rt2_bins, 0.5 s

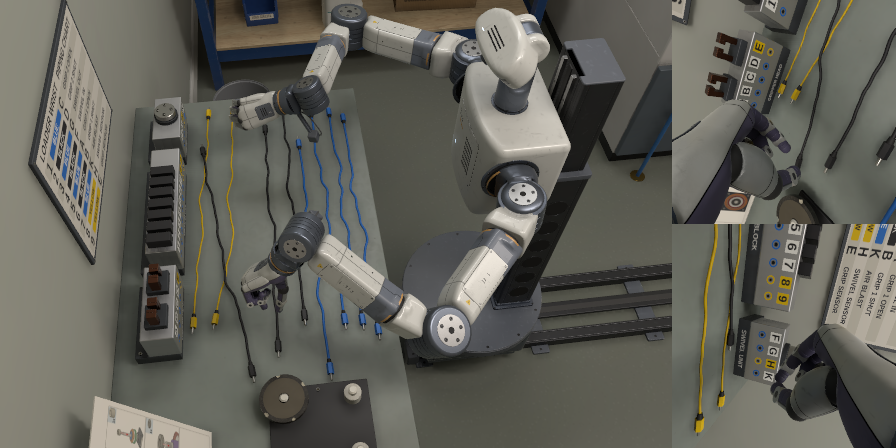R 658 -188 137, 49 -69 -54, 83 55 4, 0, tips 16 39 122, 17 54 123, 6 44 73, -10 40 65, -21 39 59. L 613 356 139, -5 37 -93, -90 38 21, 8, tips 15 -30 124, 16 -63 125, 6 -44 75, -10 -40 66, -21 -39 59. Base. Camera 535 986 1322, -5 -57 -82, -99 12 -2

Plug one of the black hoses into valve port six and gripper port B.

0 170 131 117 131 125 88 233 127 122 130 127 135 130 128 128 128 128 128 129 128 128 128 151 152 117 161 95 172 233 128 128 128 128 128 128 128 128 128 128 128 128 128 128 128 128 128 128
